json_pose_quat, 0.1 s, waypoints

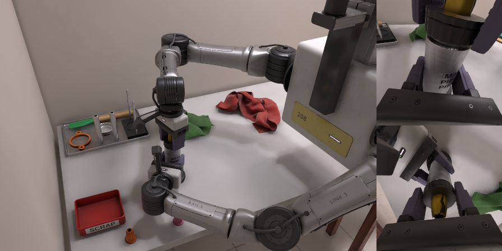R 453 -217 157, 0 0 -100, 20 -98 0, 53. L 453 -217 79, -67 -74 -7, -74 67 0, 49. Base. Camera 756 454 742, -38 -72 -58, -88 47 1
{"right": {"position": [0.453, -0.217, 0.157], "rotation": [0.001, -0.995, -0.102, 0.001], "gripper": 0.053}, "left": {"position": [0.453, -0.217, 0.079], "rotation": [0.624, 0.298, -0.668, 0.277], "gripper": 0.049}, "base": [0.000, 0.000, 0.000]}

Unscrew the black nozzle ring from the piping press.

{"right": {"position": [0.454, -0.217, 0.156], "rotation": [0.001, -0.995, -0.100, 0.001], "gripper": 0.061}, "left": {"position": [0.453, -0.218, 0.080], "rotation": [0.624, 0.296, -0.668, 0.278], "gripper": 0.038}}
